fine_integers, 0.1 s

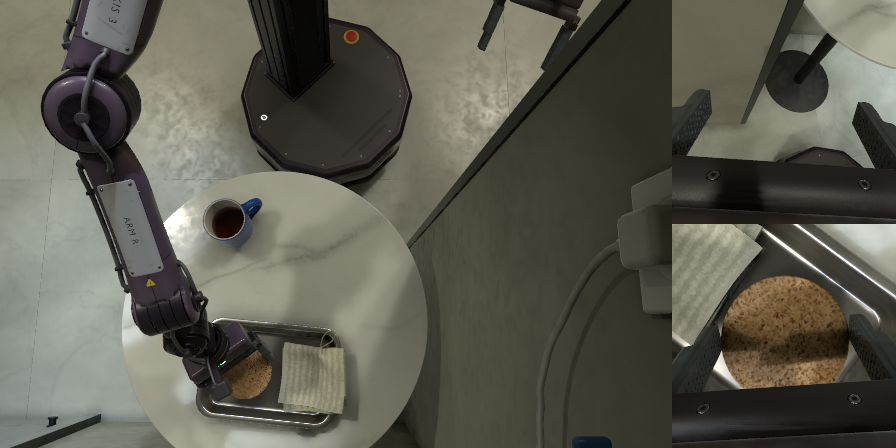R 458 -641 770, 47 -7 -88, -16 -99 0, 98. L 410 79 935, 27 -70 -66, -82 -53 22, 110. Camera 523 -452 1773, -14 12 -98, 70 71 -1
45758,-64131,77041,30027,-2410,7573,9803,41018,7913,93535,21990,-10670,8125,11000

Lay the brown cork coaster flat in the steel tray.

45702,-64207,76718,30015,-2428,7560,8800,41030,7896,93523,21981,-10668,8136,11000
